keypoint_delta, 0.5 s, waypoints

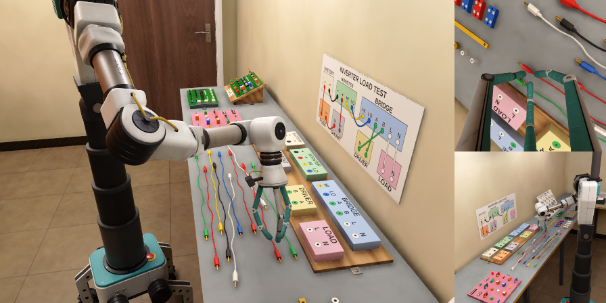R 123 658 731, 6 93 -37, -15 38 91, 21, tips 0 -17 199, 14 8 200, -15 8 200. Base. Camera 703, -1 47 88, 100 2 0

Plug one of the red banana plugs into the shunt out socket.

R502528477498499500498499500t500500501i500500500m500500500
